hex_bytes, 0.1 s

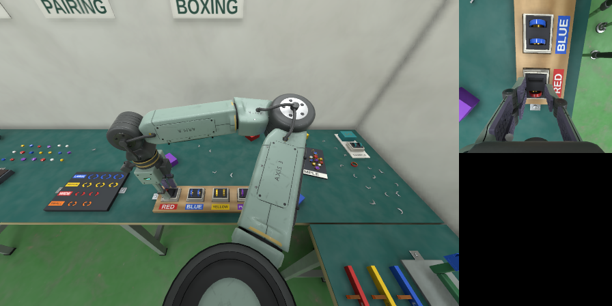R -211 456 281, 7 100 0, 2 0 -100, 32. Base. Head 0 45. Camera 505, 0 71 71, 100 0 0

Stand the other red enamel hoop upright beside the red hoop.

8817EC7A780180F7F1BAF800800800800800
